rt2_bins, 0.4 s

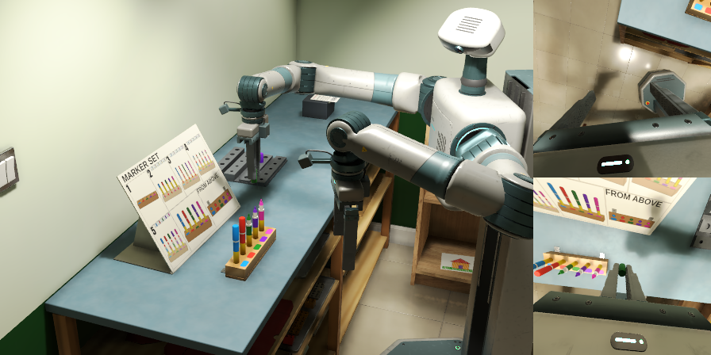R 621 -142 977, -1 0 -100, -40 -92 0, 16. L 445 453 1082, 0 0 -100, 0 -100 0, 128. Base. Camera 655 1699 1836, -3 -90 -43, -100 4 0

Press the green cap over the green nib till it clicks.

0 137 204 135 128 128 128 254 128 128 128 128 128 128 0 128 128 128
